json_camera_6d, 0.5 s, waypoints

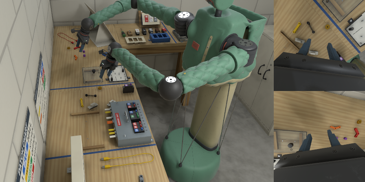R -433 -325 2025, -40 72 58, -49 -69 53, 53. L -206 -102 1749, -35 72 59, 68 -23 69, 56. Base. Camera 1137, 5 -80 -60
{"right": {"position": [-0.433, -0.325, 2.025], "rotation": [-0.780, 0.069, -0.622, -0.485, -0.695, 0.531], "gripper": 0.053}, "left": {"position": [-0.206, -0.102, 1.749], "rotation": [-0.640, -0.649, 0.411, 0.682, -0.233, 0.693], "gripper": 0.056}, "base": [0.000, 0.000, 0.000]}

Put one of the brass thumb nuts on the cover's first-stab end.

{"right": {"position": [-0.499, -0.396, 2.115], "rotation": [-0.857, -0.071, -0.510, -0.301, -0.734, 0.608], "gripper": 0.053}, "left": {"position": [-0.254, -0.081, 1.838], "rotation": [-0.689, -0.479, 0.544, 0.721, -0.372, 0.585], "gripper": 0.056}, "base": [0.000, 0.000, 0.001]}
